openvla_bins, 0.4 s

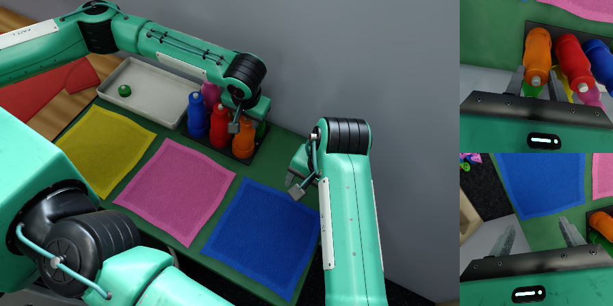R 168 83 693, -5 50 86, -83 -50 24, 77. L 45 -86 853, 7 34 94, -88 -41 21, 40. Base. Camera 841, 4 -51 -86

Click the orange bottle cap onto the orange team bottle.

128 128 128 128 128 128 180 128 126 124 128 128 128 70 128 128 128
